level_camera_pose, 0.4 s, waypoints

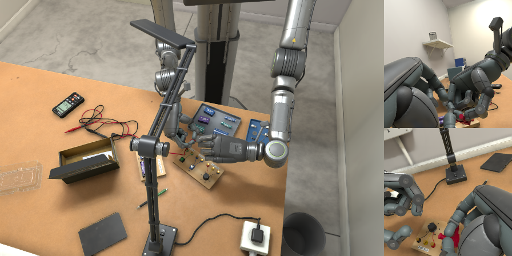R -3 852 484, 67 67 -32, -53 13 -84, 0, tips 20 42 129, 23 61 131, 8 54 74, -12 51 66, -26 50 60. L 28 811 464, -64 65 41, 76 62 20, 11, tips 20 -36 128, 21 -76 129, 7 -52 88, -12 -48 78, -25 -46 71. Camera 960, -1 84 54, 100 1 0
R499713371567567468447513416000t500500500i500500500m500500500r500500500l500500500 L507703366436565541576562520011t500500500i500500500m500500500r500500500l500500500

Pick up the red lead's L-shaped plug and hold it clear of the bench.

Rt502517490i504482486 L503707369428559537569568524005t500498500i500503500m500500501r500500501l499500500
